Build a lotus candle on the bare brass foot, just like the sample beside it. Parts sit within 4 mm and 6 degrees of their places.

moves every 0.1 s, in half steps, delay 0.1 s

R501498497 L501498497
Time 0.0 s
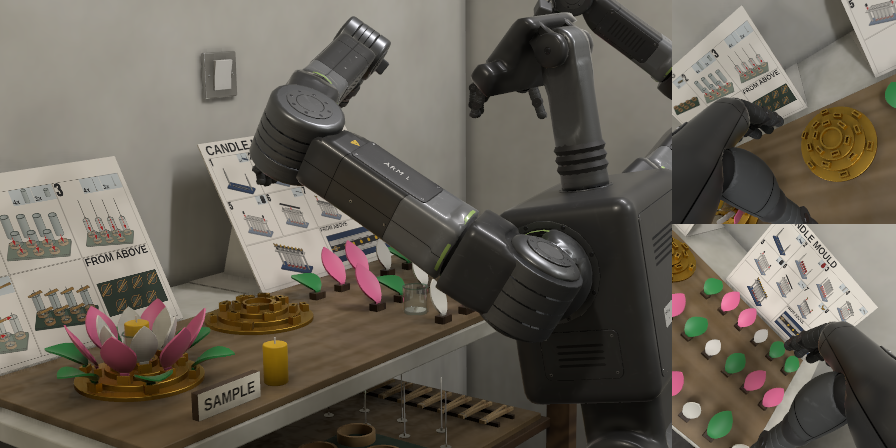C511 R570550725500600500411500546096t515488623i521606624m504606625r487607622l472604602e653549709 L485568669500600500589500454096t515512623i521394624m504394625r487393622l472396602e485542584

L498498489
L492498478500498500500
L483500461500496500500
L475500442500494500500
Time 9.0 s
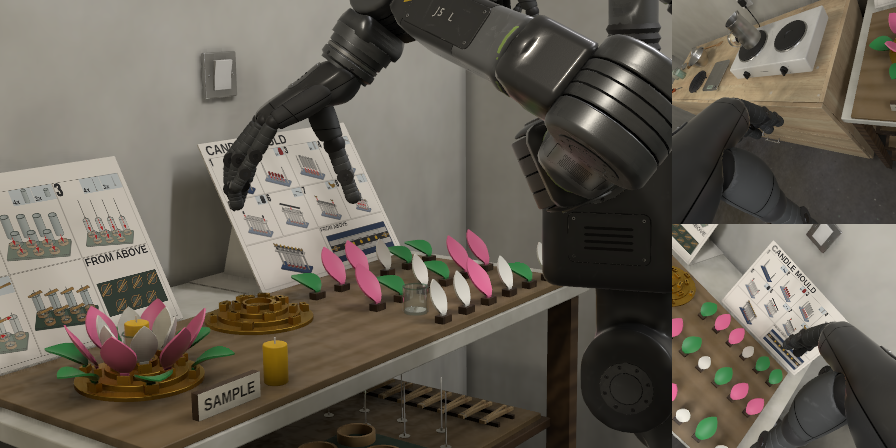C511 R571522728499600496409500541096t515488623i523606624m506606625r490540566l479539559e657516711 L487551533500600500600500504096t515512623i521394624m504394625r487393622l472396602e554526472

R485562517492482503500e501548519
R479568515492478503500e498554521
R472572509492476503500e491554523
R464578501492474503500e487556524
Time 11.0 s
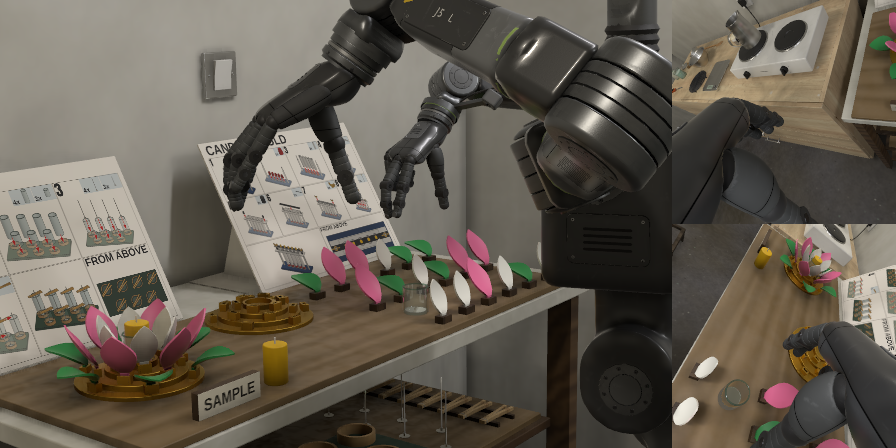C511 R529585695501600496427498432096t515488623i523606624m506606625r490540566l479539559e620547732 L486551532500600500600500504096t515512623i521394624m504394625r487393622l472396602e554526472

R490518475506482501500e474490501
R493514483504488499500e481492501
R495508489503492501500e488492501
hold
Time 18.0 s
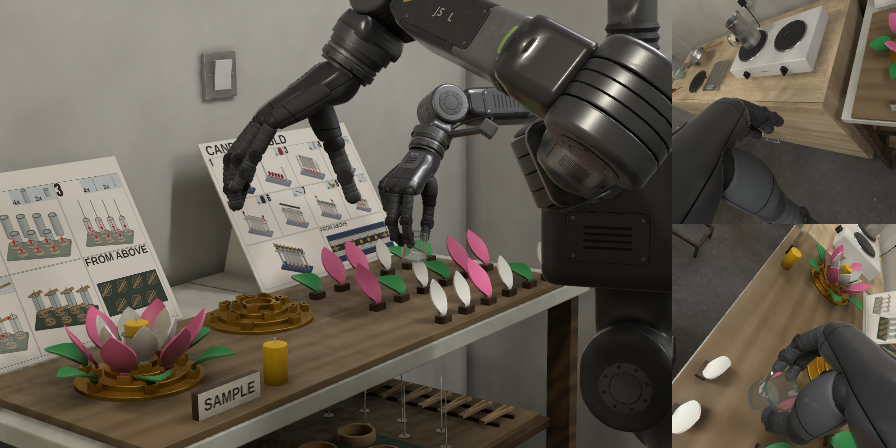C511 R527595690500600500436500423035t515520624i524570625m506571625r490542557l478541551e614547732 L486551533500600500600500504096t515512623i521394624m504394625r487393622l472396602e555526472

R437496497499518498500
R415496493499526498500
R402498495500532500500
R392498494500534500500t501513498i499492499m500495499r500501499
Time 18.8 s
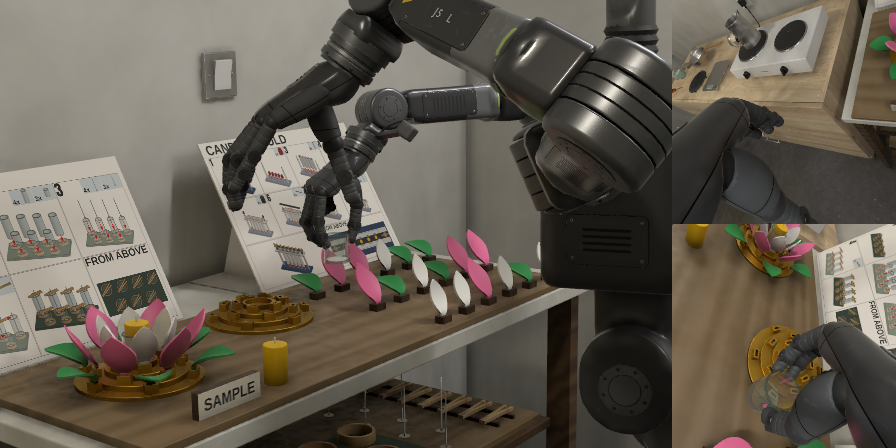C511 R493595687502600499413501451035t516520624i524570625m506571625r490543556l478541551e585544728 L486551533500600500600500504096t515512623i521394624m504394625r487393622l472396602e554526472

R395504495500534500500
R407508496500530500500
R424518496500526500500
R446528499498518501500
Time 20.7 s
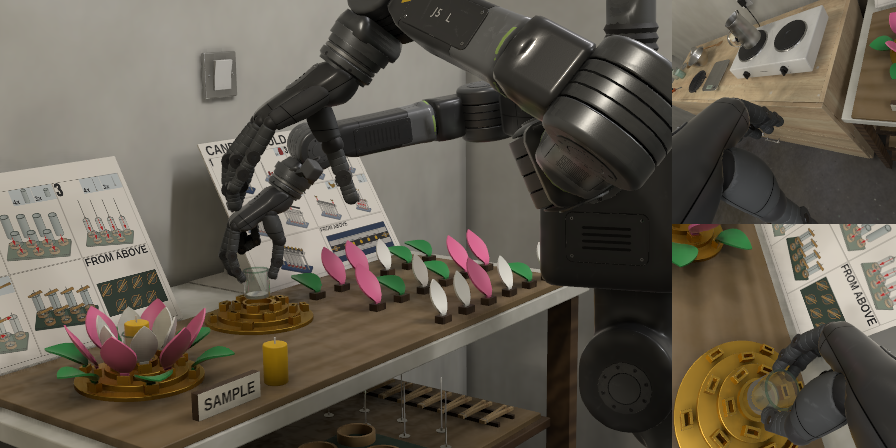C511 R463608685502600497402501482035t516520624i524570625m506571625r490543556l478541551e560548715 L486551532500600500600500504096t515512623i521394624m504394625r487393622l472396602e554526472

hold
R504504502501500502500
R506510501503500505500
R506510501
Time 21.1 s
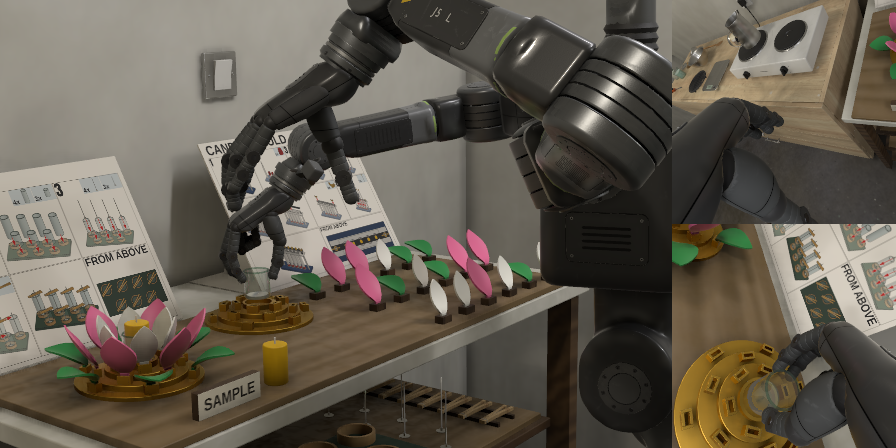C511 R464608685501600498402501482035t515520624i524570625m506571625r490543556l478541551e560548715 L486551532500600500600500504096t515512623i521394624m504394625r487393622l472396602e554526472

R501506502
hold
R499502503
R501500502
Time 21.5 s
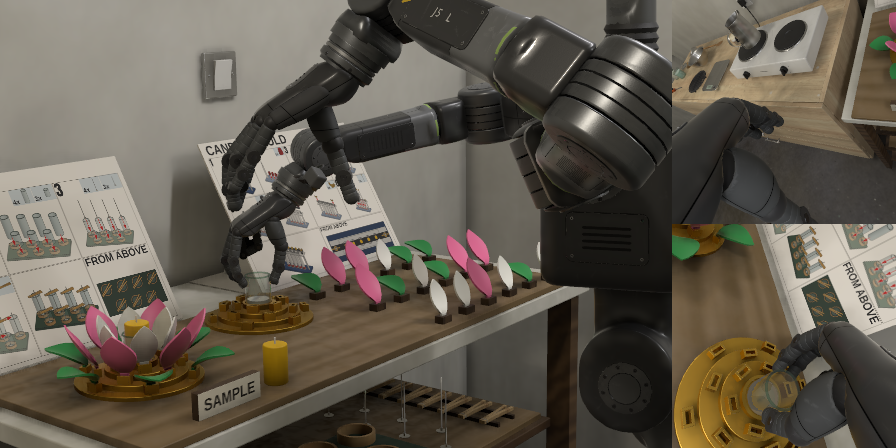C511 R464610685500600499402500482035t515520624i524570625m506571625r490543556l478541551e561549715 L486551532500600500600500504096t515512623i521394624m504394625r487393622l472396602e554526472

R500500500
R502500499
R503500501
R502500503
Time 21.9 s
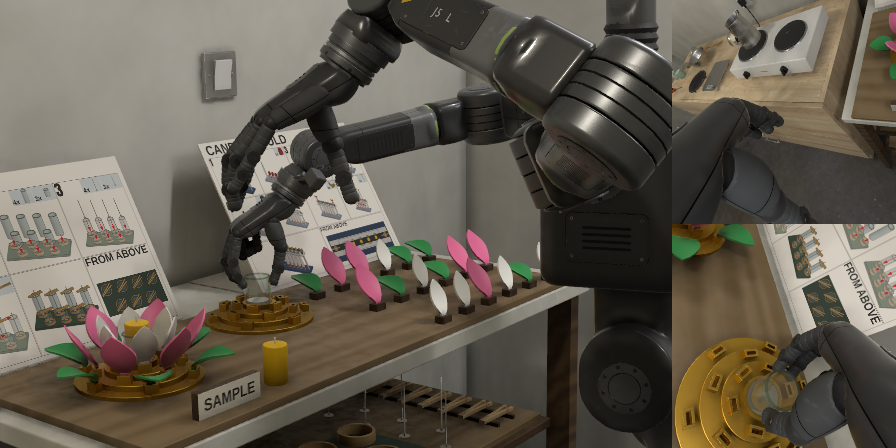C511 R464610685500600499402500482035t515520624i524570625m506571625r490543556l478541551e561549715 L486551532500600500600500504096t515512623i521394624m504394625r487393622l472396602e554526472

R501500504
hold
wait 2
R501500502
R501502502
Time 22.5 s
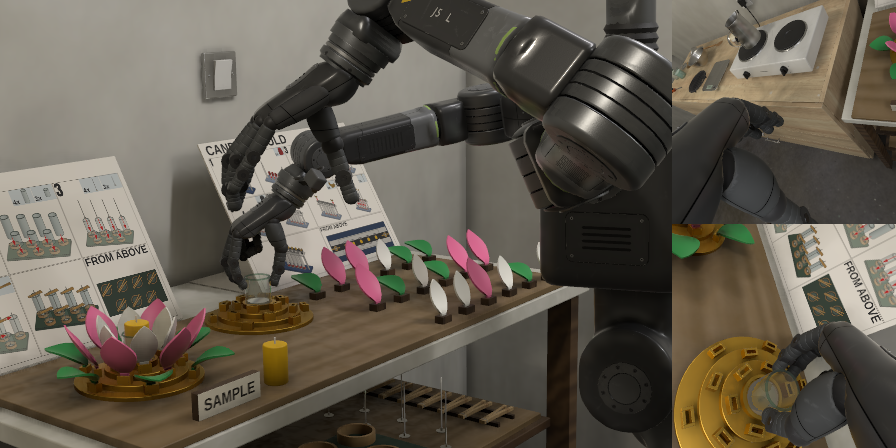C511 R464610685500600499402500482035t515520624i524570625m506571625r490543556l478541551e561549715 L486551532500600500600500504096t515512623i521394624m504394625r487393622l472396602e554526472

R503506501501500502500
R502506499t501510499i499494499m500496499
Rt500503500i500498500m500499500
R501500502t500499500i500501500m500501500
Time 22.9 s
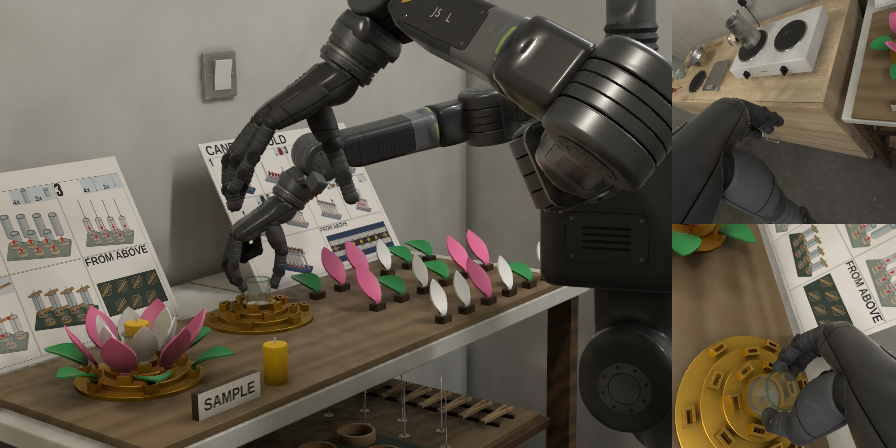C511 R464612685499600499402499482035t515520624i524570625m506571625r490543556l478541551e561550715 L486551532500600500600500504096t515512623i521394624m504394625r487393622l472396602e554526472

Rt500499500i500501500m500501500
Rt500499500i500502500m500502500
Rt500498500i500502500m500503500
Rt500494500i500507500m500507500r500499501l500499501
Rt500491500i500510500m500510500r500497503l500499504
Rt500494500r500498506l500499503
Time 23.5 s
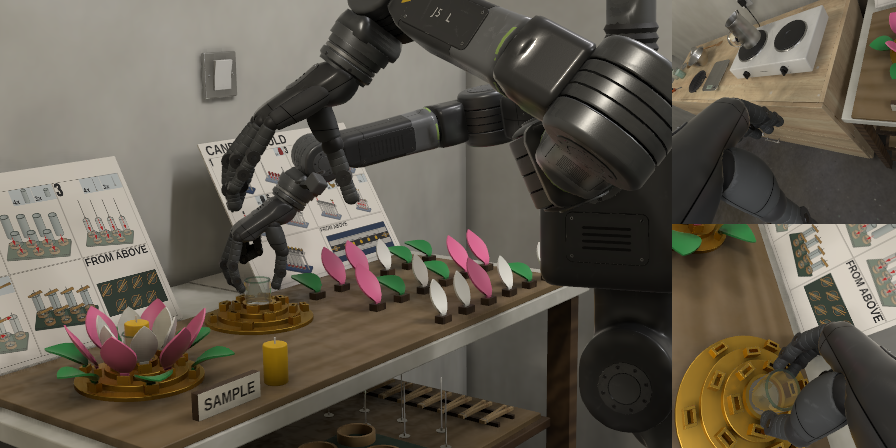C511 R464612685499600499402499482044t515516624i524575626m506576626r490542556l478541551e561550715 L486551532500600500600500504096t515512623i521394624m504394625r487393622l472396602e554526472

Rr500499504l501499506
Rr500500503
Rr500500502l501499504
Rr500500502
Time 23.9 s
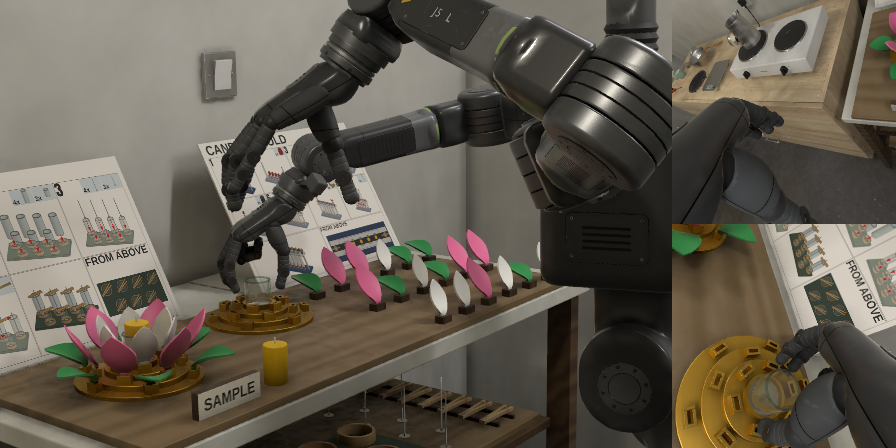C511 R464612685499600499402499482058t515510624i524583626m506583626r490540562l479539558e561550715 L486551532500600500600500504096t515512623i521394624m504394625r487393622l472396602e554526472

R501496502r500500502l500500501
R501492502r500500502
R501482502r500500502
R501476502
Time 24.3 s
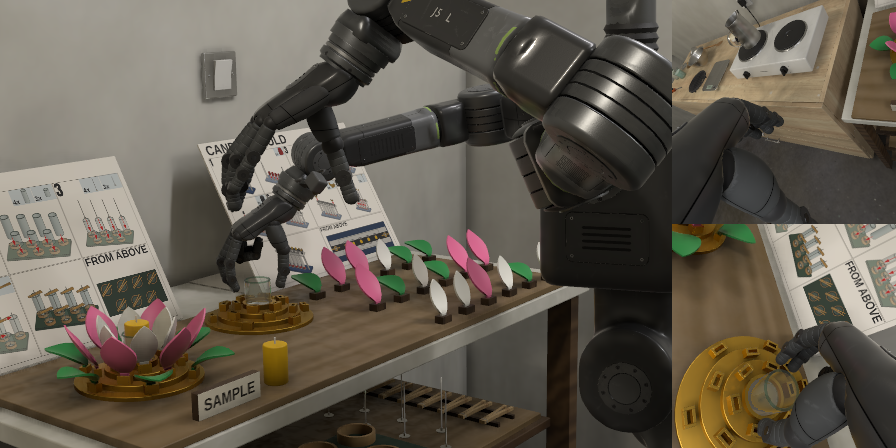C511 R464611685499600499402499482058t515510624i524583626m506583626r490540565l479539560e561550715 L486551532500600500600500504096t515512623i521394624m504394625r487393622l472396602e554526472

R501470494500498500500
R503468483500496500500t500503500i499497500m500497500
R508468463500490500500t500505500i500495500m500495500
R510474444500484500500t500505500i500495500m500495500e494482495
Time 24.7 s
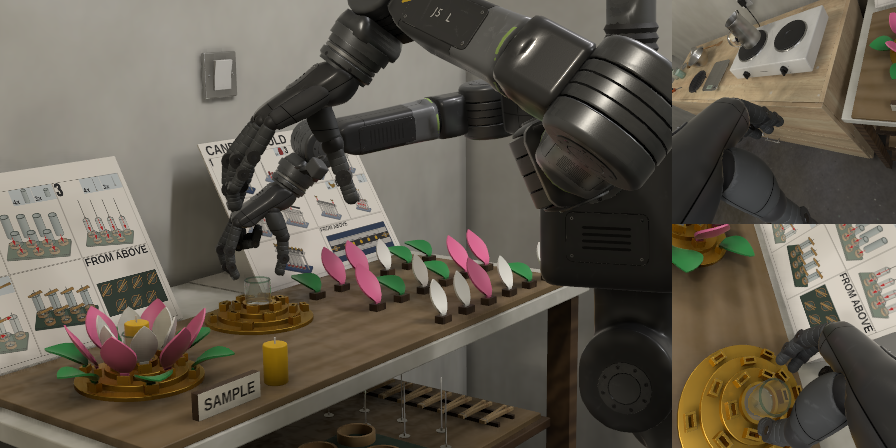C511 R464605683499600499402499480055t515511624i524581626m506582626r490540566l479539560e561547715 L486551532500600500600500504096t515512623i521394624m504394625r487393622l472396602e554526472

R513484423500480500500t501500500i500499500m500499500e484482487
R516490407500476500500t500505500i500498500m500497500
R516492397500474500500t500501500i500499500m500498500
R515494395499472498500t500503500i500497500
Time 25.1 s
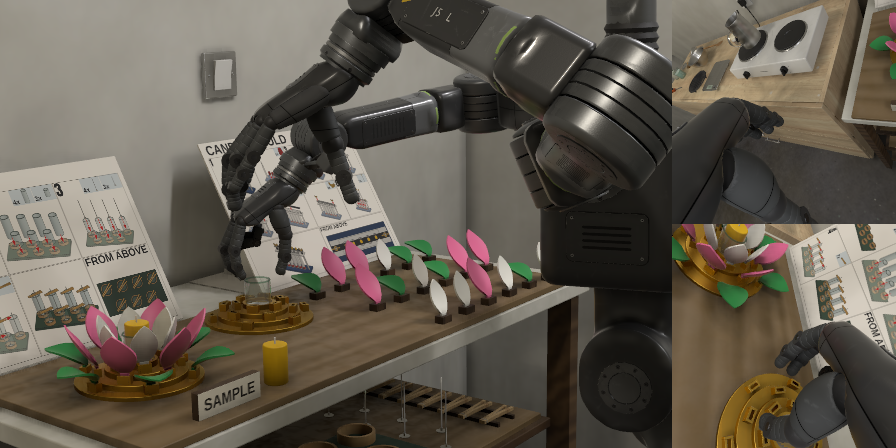C511 R467602666499600500406499465047t515516624i524577626m506577626r490540566l479539560e558544713 L486551532500600500600500504096t515512623i521394624m504394625r487393622l472396602e555526472

R516496397499472498500t500501500i500499500
R517496398500474500500
R516494397500472500500i500501500e464494462
R516494397500472500500
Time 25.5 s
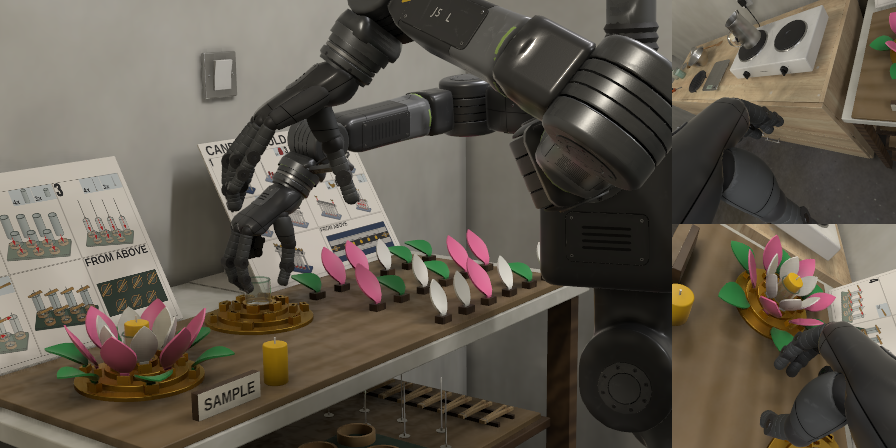C511 R470601644500600500415500448044t515517624i524576626m506577626r490540566l479539560e552545707 L486551532500600500600500504096t515512623i521394624m504394625r487393622l472396602e554526472

R516494397500474500500
R516494397500474500500
R515496402500474500500
R515502412500476500500e468502449
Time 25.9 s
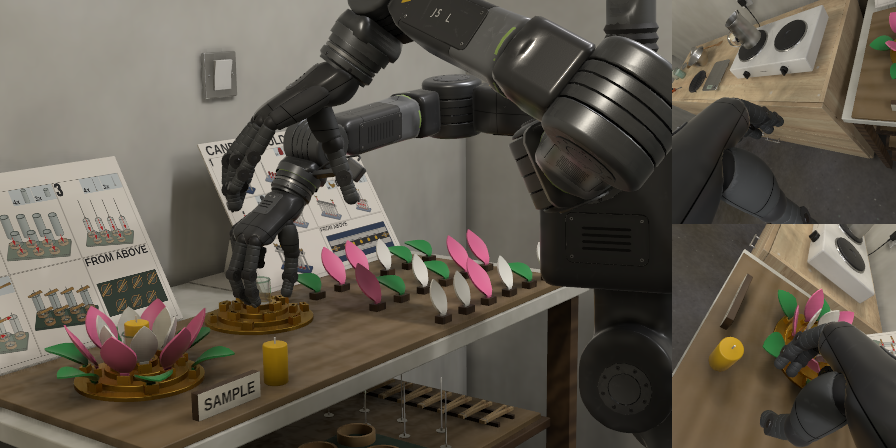C511 R473600622500600500427500432044t515517624i524577626m506577626r490540566l479539560e544544698 L486551532500600500600500504096t515512623i521394624m504394625r487393622l472396602e554526472

R512510429500482500500
R508514448498486501500
R507520471
R504520488499496498500
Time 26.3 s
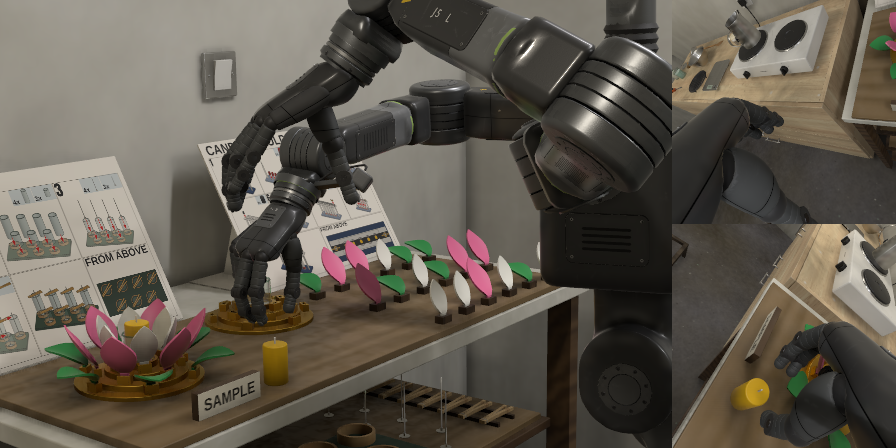C511 R475602608500600500436500423044t515517624i524577626m506577626r490540566l479539560e538546689 L486551532500600500600500504096t515512623i521394624m504394625r487393622l472396602e554526472

R502514499
hold
hold
hold
R501502502
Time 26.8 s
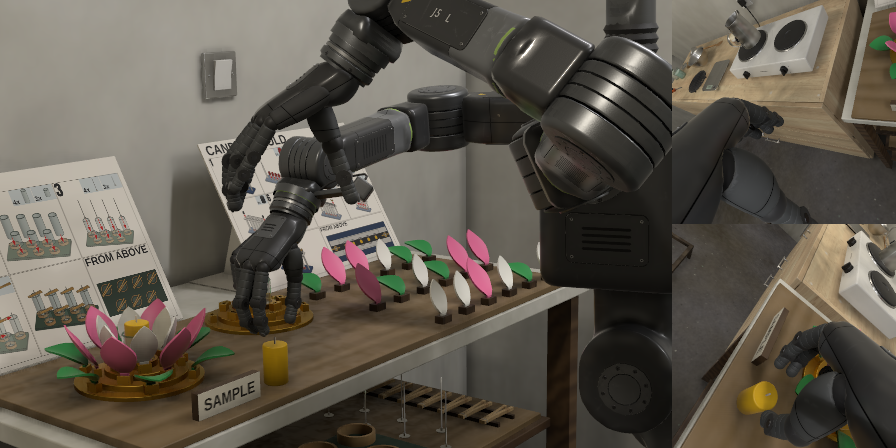C511 R475605607501600500437501423044t515517624i524577626m506577626r490540566l479539560e538548687 L486551532500600500600500504096t515512623i521394624m504394625r487393622l472396602e554526472

R499506503498500501500
R499514503
R499520503
R500524500
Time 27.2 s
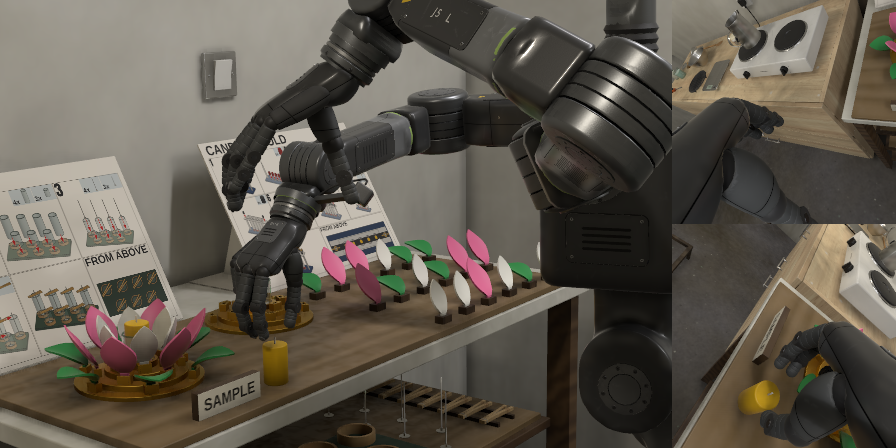C511 R475607607500600500437500423044t515517624i524577626m506577626r490540566l479539560e538549688 L486551532500600500600500504096t515512623i521394624m504394625r487393622l472396602e554526472

R500524500
R501522502
R501518502
R499510503
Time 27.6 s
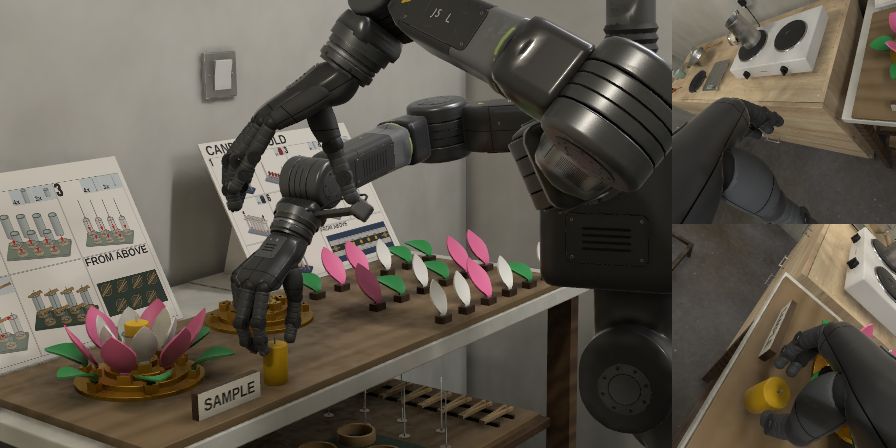C511 R475612607500600500437500423044t515517624i524577626m506577626r490540566l479539560e538552687 L486551532500600500600500504096t515512623i521394624m504394625r487393622l472396602e554526472

hold
hold
Rt500503500i500497500m500497500
Rt500505500i500494500m500494500
hold
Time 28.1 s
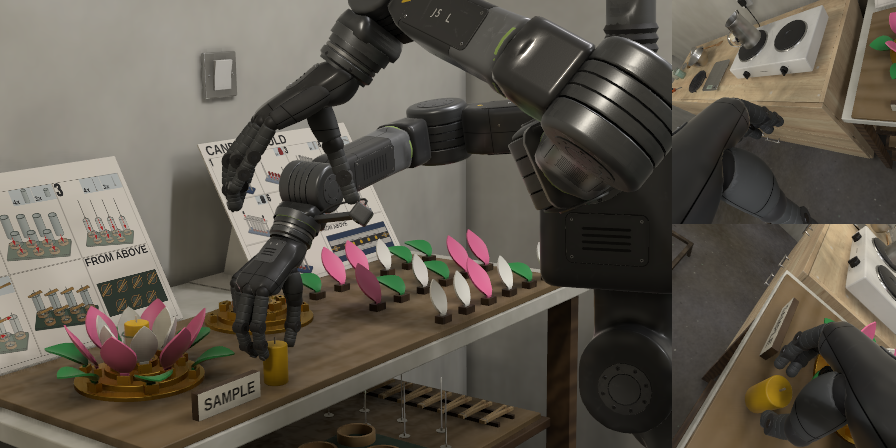C511 R475613607500600500437500423043t515518624i524576626m506576626r490540566l479539560e538553687 L486551532500600500600500504096t515512623i521394624m504394625r487393622l472396602e554526472

Rt500504500i500494500m500494500
Rt500504500i500494500m500494500
Rt500504500i500494500m500494500
Rt500501500i500494500m500494500
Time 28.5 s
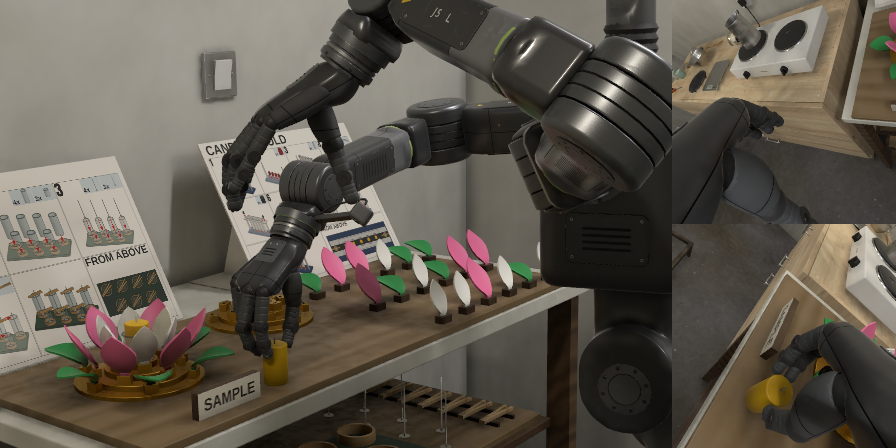C511 R475613607500600500437500423030t515523624i524568626m506568626r490540566l479539560e538553687 L486551532500600500600500504096t515512623i521394624m504394625r487393622l472396602e554526472

Rt500503499i500498499m500498499
Rt500508498i499498499m500498498r500500499l500500499
Rt501514497i499497499m500497498r500500497l501500497
R501498502i499495499m500495498
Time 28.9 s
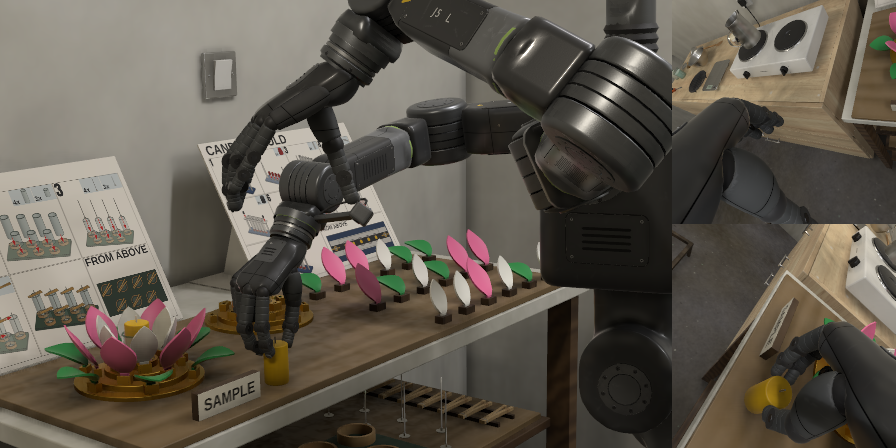C511 R475613607500600500437500423028t515523624i524566625m506566625r490540566l479539559e538553687 L486551532500600500600500504096t515512623i521394624m504394625r487393622l472396602e554526472

R501496502i499494498m500494498r500500497l501500497
R501492502i499493498r500500497
R501486502r500500497l500500498
R501482502r500500497l500500498e501484502
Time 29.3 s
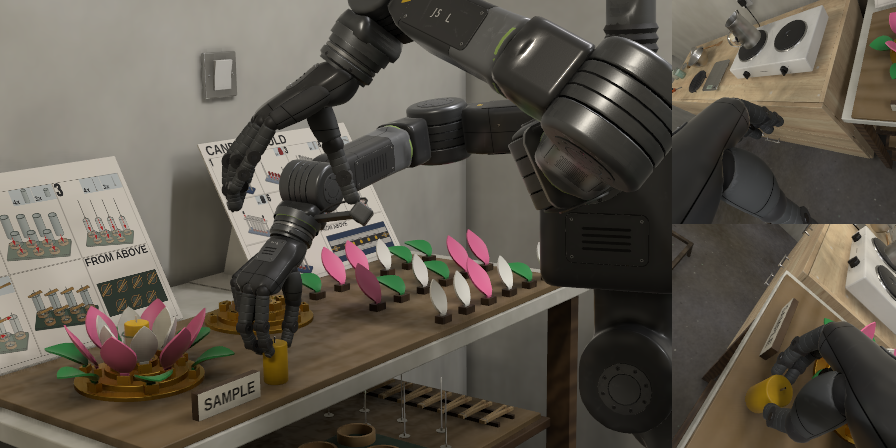C511 R475613607500600500437500423027t515524624i524566625m506566625r490540562l479539556e538553687 L486551532500600500600500504096t515512623i521394624m504394625r487393622l472396602e554526472

R501474502e497478499
R501466502r500501497l500501498
R501462502
R499462503
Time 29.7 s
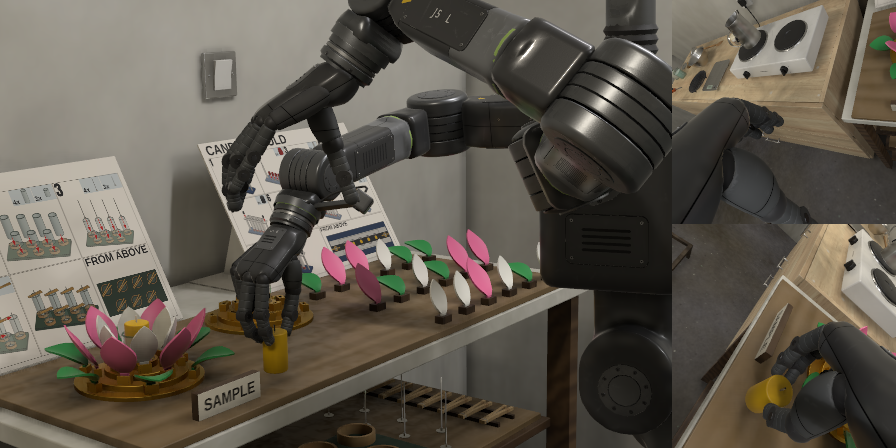C511 R475608607500600500436500423027t515524624i524566625m506566625r491540558l479540553e538549687 L486551532500600500600500504096t515512623i521394624m504394625r487393622l472396602e554527472

R501476502r499501499l500501499
hold
hold
Rr500502499l500501499
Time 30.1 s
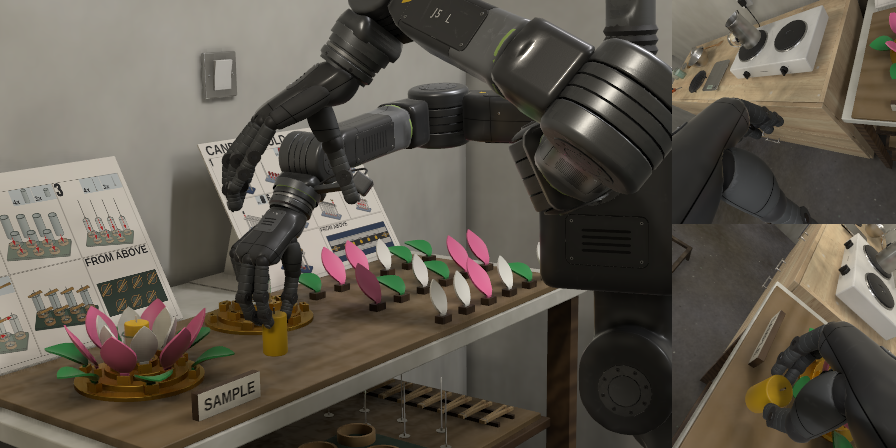C511 R475603607500600500436500423027t515524624i524566625m506566625r490541557l478541552e538547688 L486551532500600500600500504096t515512623i521394624m504394625r487393622l472396602e554527472

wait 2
R499490503
R499480503
R500466510499502503500
R499460520500506500500
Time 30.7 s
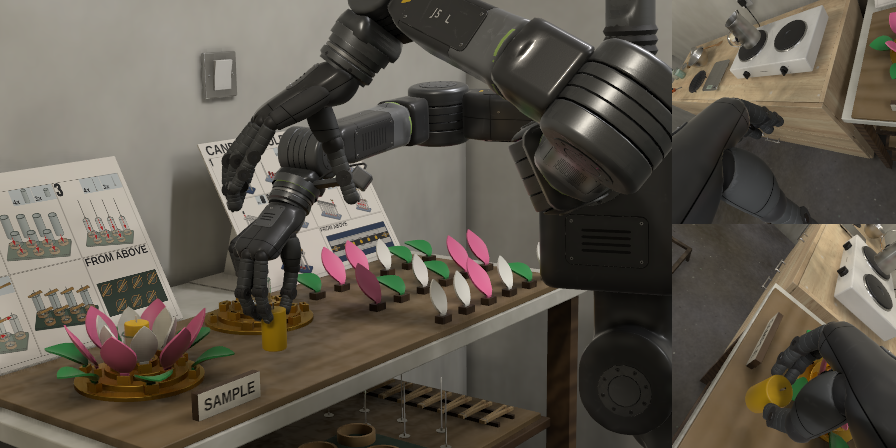C511 R475601607500600500436500423027t515524624i524566625m506566625r490543556l478542551e538546688 L486551532500600500600500504096t515512623i521394624m504394625r487393622l472396602e554527472

R496460539500510500500
R492464562500516500500
R489474586500520500500e532478546
R486484602499526498500e533484548
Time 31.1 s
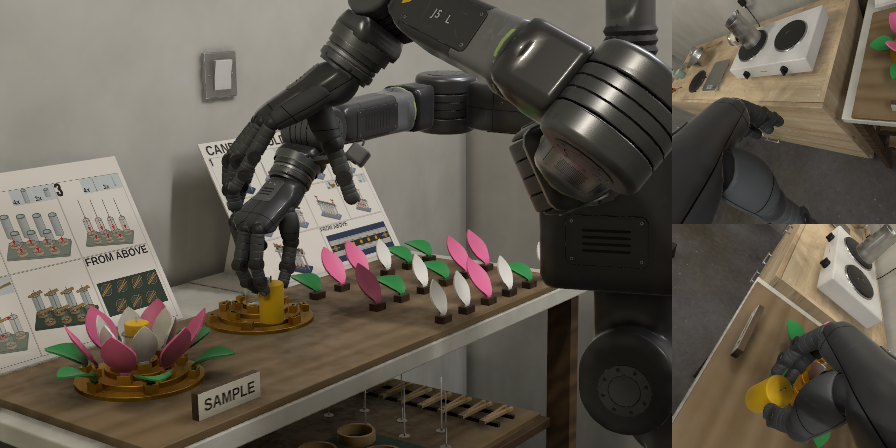C511 R474593616499600500430499429027t515524624i524566625m506566625r490543556l478542551e541542693 L486551532500600500600500504096t515512623i521394624m504394625r487393622l472396602e554527472

R485492612499528498500e537488550
R486498614501528497500
R485490612500528500500
R483492613500528500500
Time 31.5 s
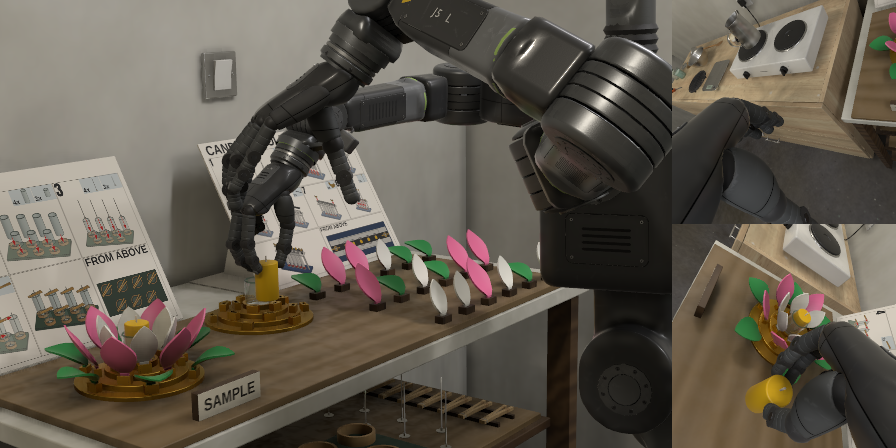C511 R471592639500600499418500443027t515524624i524566625m506566625r490543556l478542551e548540703 L486551533500600500600500504096t515512623i521394624m504394625r487393622l472396602e554526472

R483492613500528500500
R485494612502528499500e532490529
R485494612502530499500
R484494611500528500500
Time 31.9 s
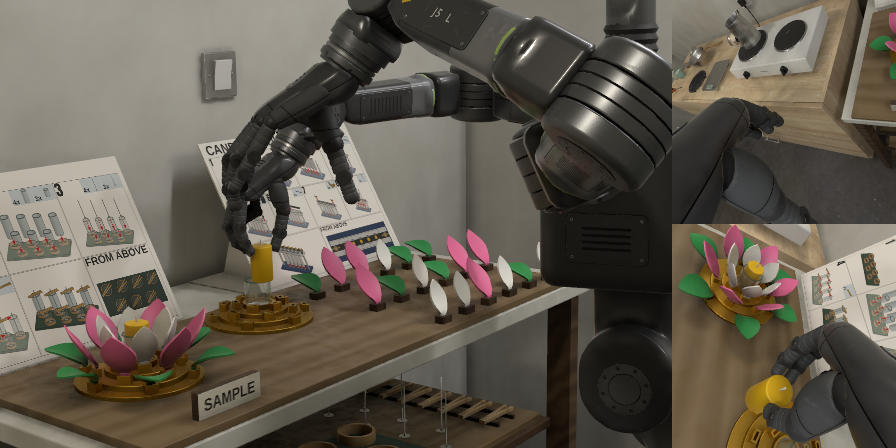C511 R467591662501600499408500461027t515524624i524566625m506566625r490543556l478542551e556539711 L486551532500600500600500504096t515512623i521394624m504394625r487393622l472396602e554526472

R486498602500526500500
R490504587500522500500
R492510566500516500500
R495516545500510500500
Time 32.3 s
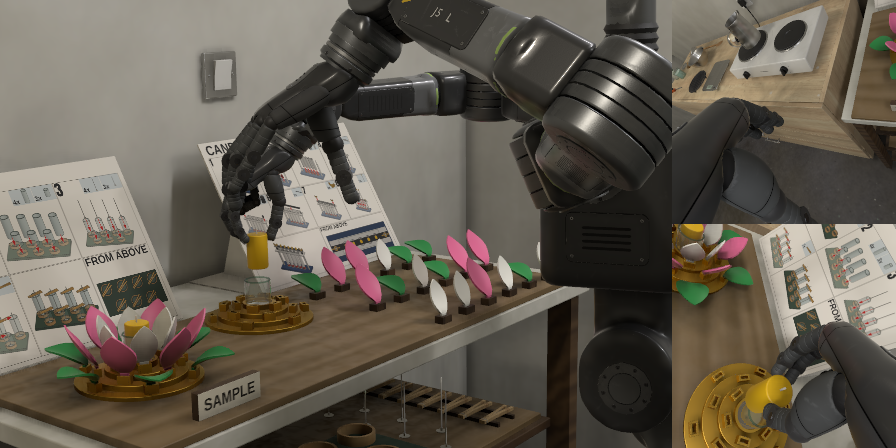C511 R465591681501600499402500478027t515524624i524566625m506566625r490543556l478542551e561540715 L486551533500600500600500504096t515512623i521394624m504394625r487393622l472396602e554526472

R498518521502506499500
R501518509
R501512502
hold
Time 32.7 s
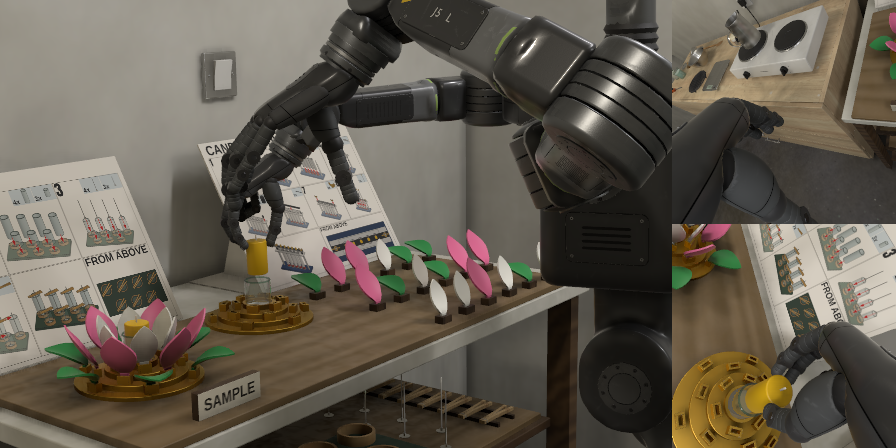C511 R464595685501600499402501482027t515524624i524566625m506566625r490543556l478542551e561542715 L486551532500600500600500504096t515512623i521394624m504394625r487393622l472396602e554526472

hold
hold
R501502502499500503500
R502508499498500504500
R503512501
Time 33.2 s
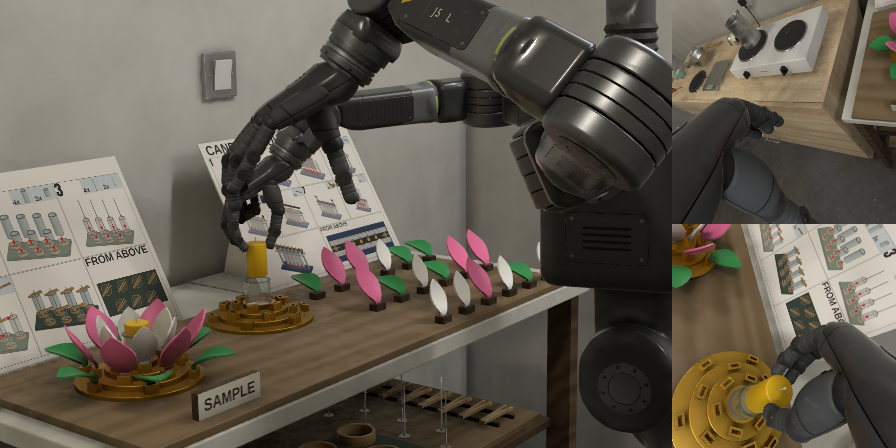C511 R464595685500600499402500482027t515524624i524566625m506566625r490543556l478542551e561542715 L486551532500600500600500504096t515512623i521394624m504394625r487393622l472396602e554526472

R501510502
R499510503e496498498
R501510502
R501510502
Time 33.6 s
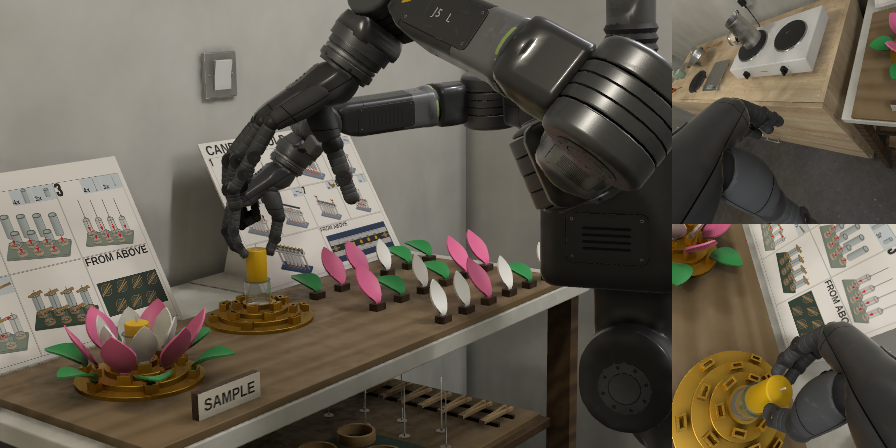C511 R464598685500600499402499482027t515524624i524566625m506566625r490543556l478542551e562543716 L486551532500600500600500504096t515512623i521394624m504394625r487393622l472396602e554526472

R501510502
R502508503
hold
hold
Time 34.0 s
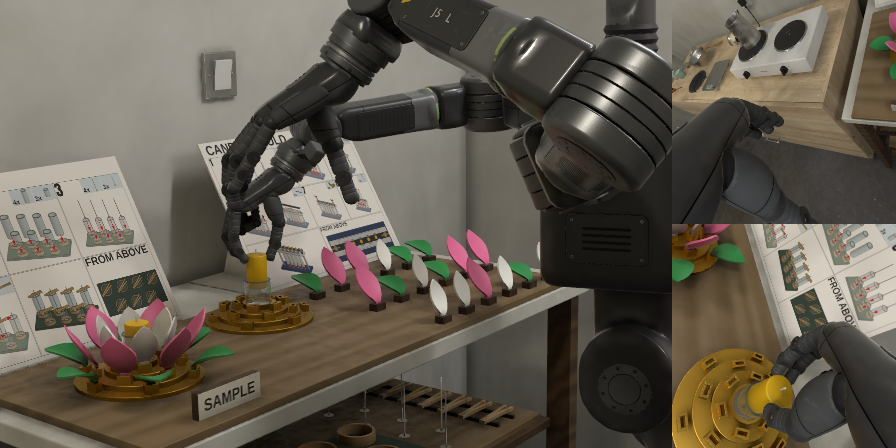C511 R464600685500600499402499482027t515524624i524566625m506566625r490543556l478542551e561544716 L486551532500600500600500504096t515512623i521394624m504394625r487393622l472396602e554526472

hold
R501502502
R501506502
R501514502499500498500
R501518502
R501520502
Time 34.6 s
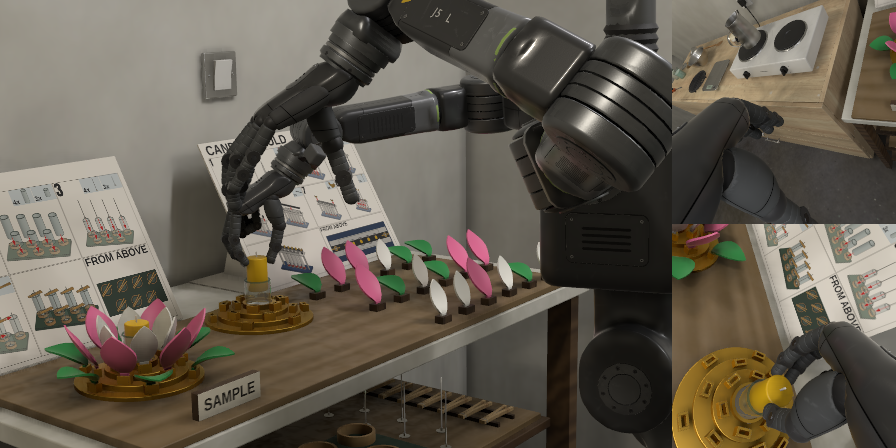C511 R464602685500600498402500482027t515524624i524566625m506566625r490543556l478542551e561545716 L486551532500600500600500504096t515512623i521394624m504394625r487393622l472396602e554526472

R501518502
R501518502
R501514502t501509498i500495499m500496499
R501508502t500503500i500498500m500499500
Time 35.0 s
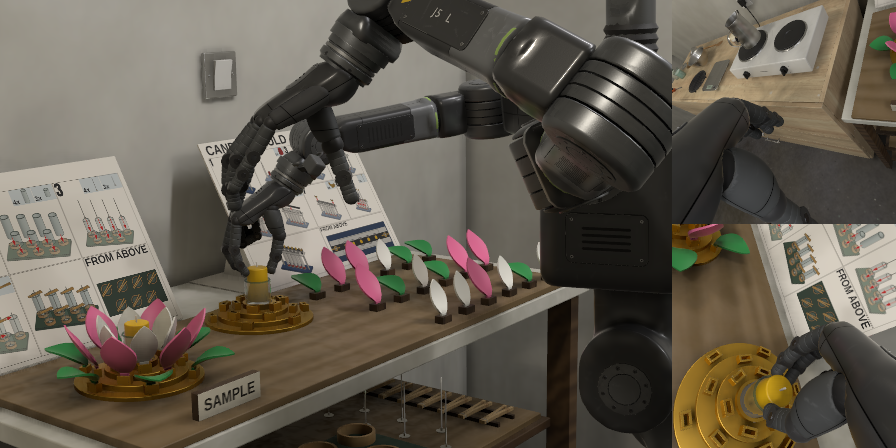C511 R464606685500600498402500482027t515524624i524566625m506566625r490543556l478542551e561547715 L486551532500600500600500504096t515512623i521394624m504394625r487393622l472396602e554526472

Rt500499500i500501500m500501500
Rt500499500m500501500
Rt500499500i500502500m500502500
Rt500498500i500503500m500503500
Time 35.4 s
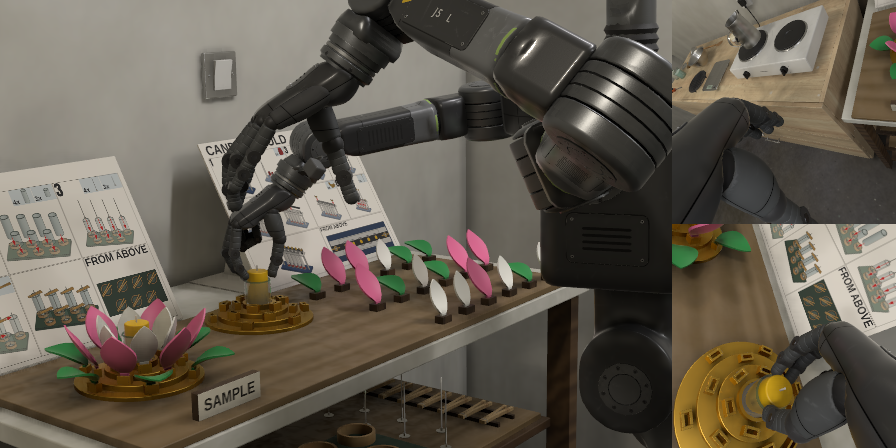C511 R464607685500600498402500482030t515522624i524567625m506567625r490543556l478542551e561548715 L486551532500600500600500504096t515512623i521394624m504394625r487393622l472396602e554526472

Rt500494500i500507500m500508500r500499501l500499501
Rt500493500i500508500m500511500r500499502l500500503
Rt500497500m500507500r500498506l500499504
Rm500502500r500499504l501497504
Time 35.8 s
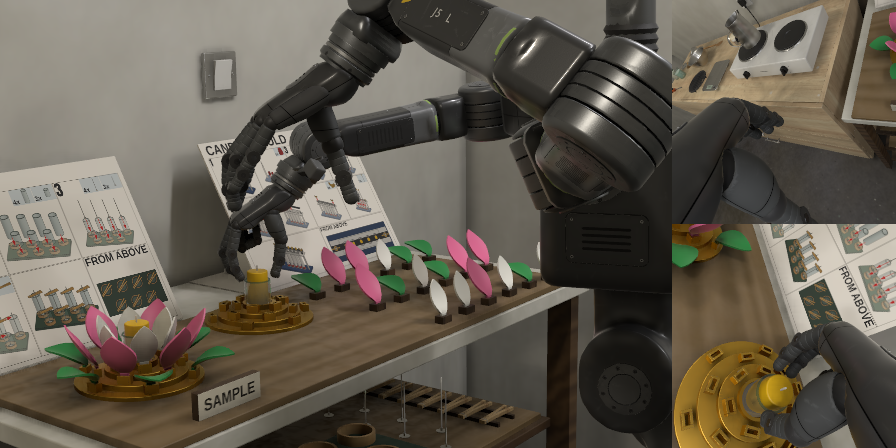C511 R464607685500600498402500482044t515517624i524575626m506577625r490542558l478542553e561548715 L486551532500600500600500504096t515512623i521394624m504394625r487393622l472396602e554526472

Rr500497504l501498505
R501496502r500498503
R501490502r500499503
R501482502l500500502
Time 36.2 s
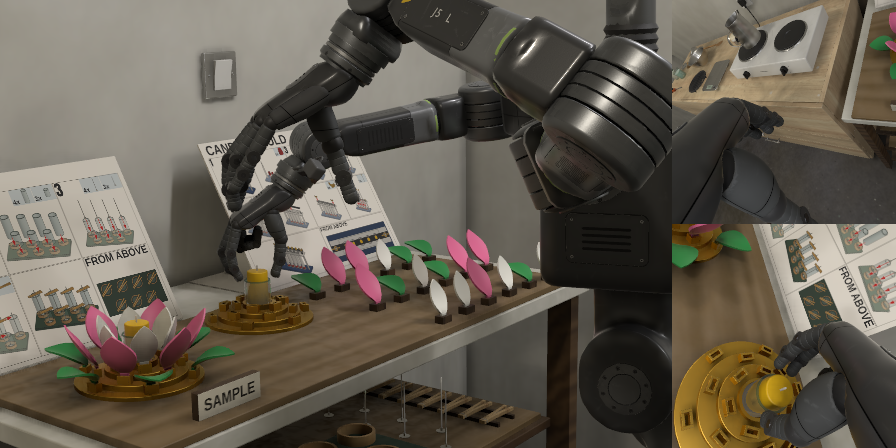C511 R464607685500600498402500482045t515517624i524576626m506577625r490539563l478539558e561548715 L486551532500600500600500504096t515512623i521394624m504394625r487393622l472396602e554526472

R501474502
R501464502r500501501
R499458503r500501501
R501458504r500501501e500476500
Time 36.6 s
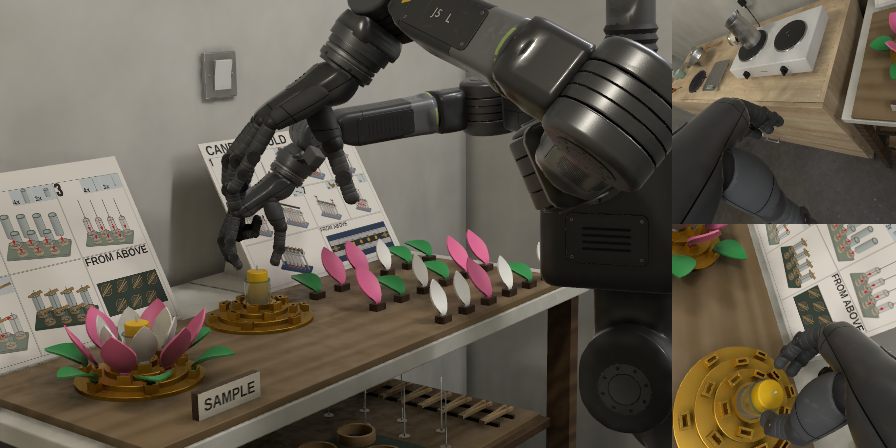C511 R464601685500600498402500482045t515517624i524576626m506577625r490540565l478539560e561546716 L486551532500600500600500504096t515512623i521394624m504394625r487393622l472396602e554526472

R502464503
R501476502
hold
hold
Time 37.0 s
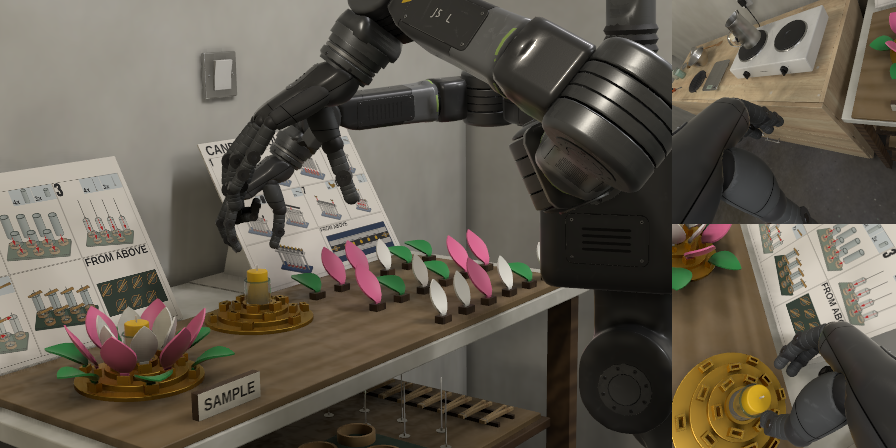C511 R464595685500600498402500482045t515517624i524576626m506577625r490540566l478539560e562542716 L486551532500600500600500504096t515512623i521394624m504394625r487393622l472396602e554526472

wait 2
Ri499501500
Rt500497501i499505501m500495498
Rt500488501i497514501m499480487
Rt500478500i495522500m499472471
Rt500476498i494522497m500475459
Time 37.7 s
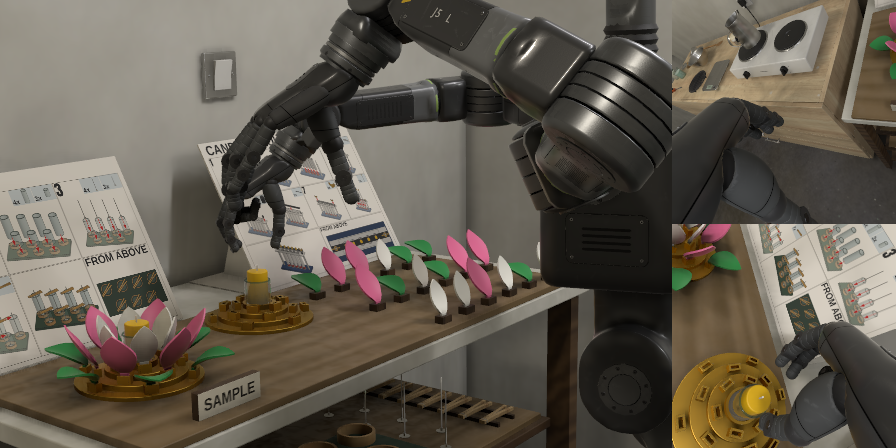C511 R464595685500600498402500482048t515513625i523583627m506568621r490540566l478539560e561542716 L486551532500600500600500504096t515512623i521394624m504394625r487393622l472396602e554526472

Rt500483498i494514497m501488466
Rt500492498m501496484
Rm501499493
Rm500500496
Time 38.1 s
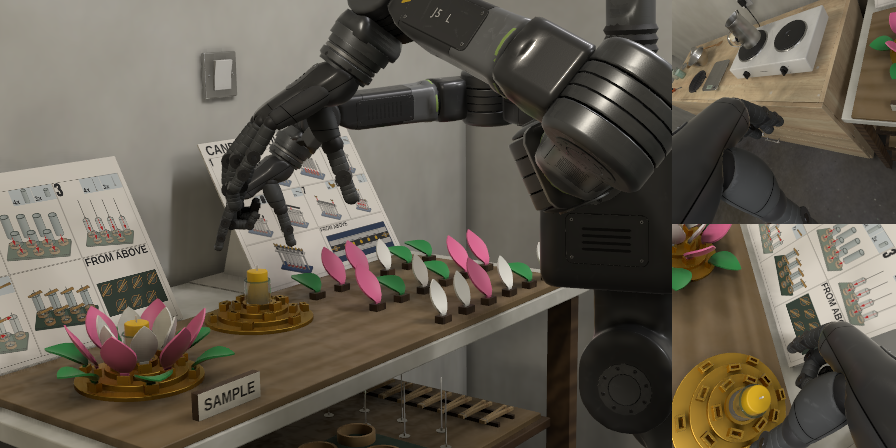C511 R464595685500600498402500482071t515489623i516605624m506544578r490540566l478539560e561542716 L486551532500600500600500504096t515512623i521394624m504394625r487393622l472396602e554526472

Rm500500497
hold
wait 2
R511500509500496500500t500506502i500493502
R523500516500490500500t500512502i500487502
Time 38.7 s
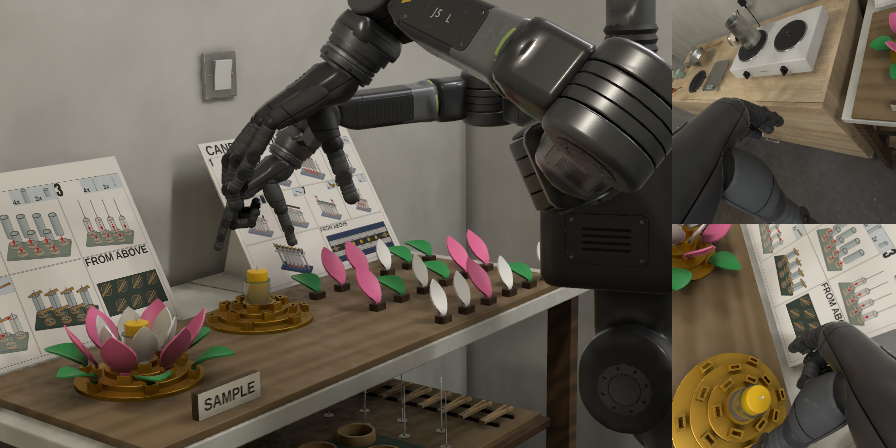C511 R464595685500600498402500482072t515488623i515606624m506544574r490540566l478539560e561542716 L486551532500600500600500504096t515512623i521394624m504394625r487393622l472396602e554526472

R542500529500484500500t500515501i500484501
R559500540500478500500i500488500
R577502551499470498500t500508499i500489500
R587504556497464499500t500510500i500488500e576514540
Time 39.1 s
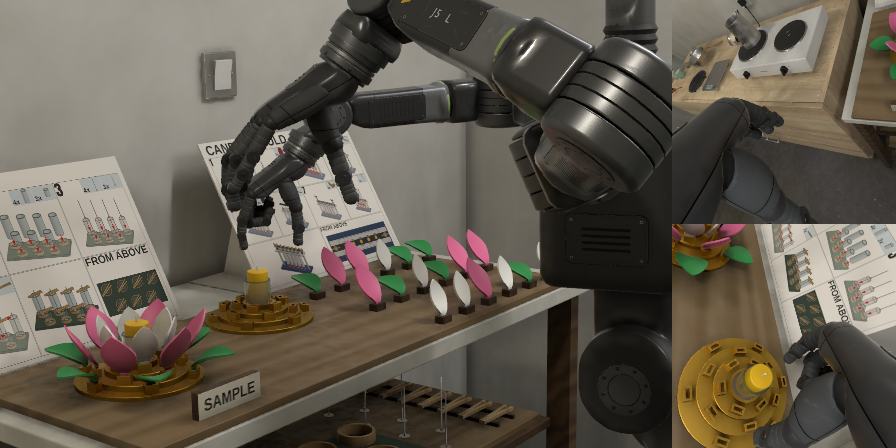C511 R471595690500600499404500472048t515503625i515588625m506544574r490540566l478539560e569544721 L486551532500600500600500504096t515512623i521394624m504394625r487393622l472396602e554526472

R592504560497462499500t500513500i500488500
R595502561499462498500t500512500i500495500
R594502559499462498500t500499500i500498500
R592504560499462498500t500503499i500493499m500500499r500500499l501500499
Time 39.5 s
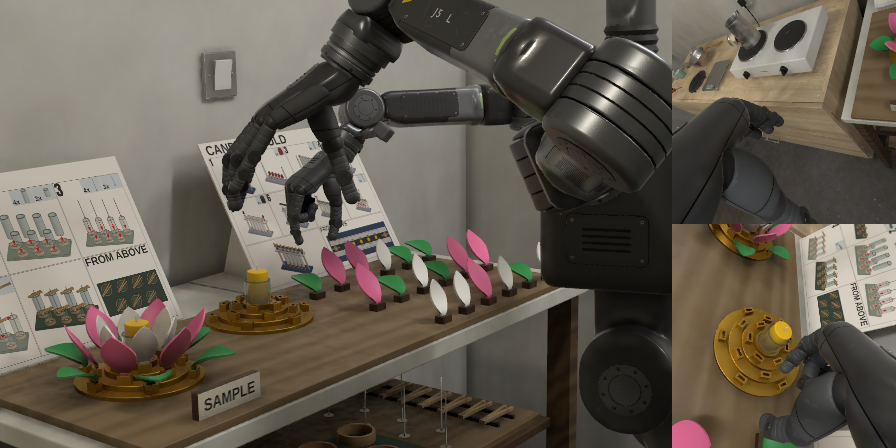C511 R490596702501600498414500448028t515516625i515575626m506544574r490540566l478539560e585547728 L486551533500600500600500504096t515512623i521394624m504394625r487393622l472396602e554527472

R586510557499464498500t500502500i500498500m500501500r500500501l501500500
R576516550499468498500t500504500m500500501r500500501e547508509
R558530538499476498500t500503500i500498500m500500501r499500500e535508505
R541542528499482498500t500501500i500501500
